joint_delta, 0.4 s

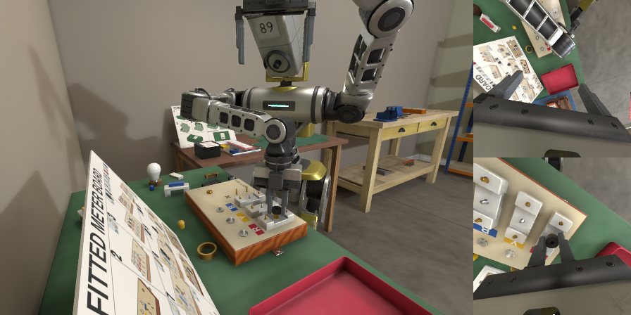R joints 93 -5 -99 81 -85 81 -107, 386 107 878, 0 0 -100, -22 98 0, 24. L joints 140 15 -112 59 -45 109 -113, 449 111 1237, 0 1 -100, -42 91 1, 110. Torso joints 364. Base. Camera 895 288 1183, -82 -48 -29, -50 86 -2

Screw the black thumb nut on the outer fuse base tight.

R514499488503514488996477 L501498500494500504498500 T498
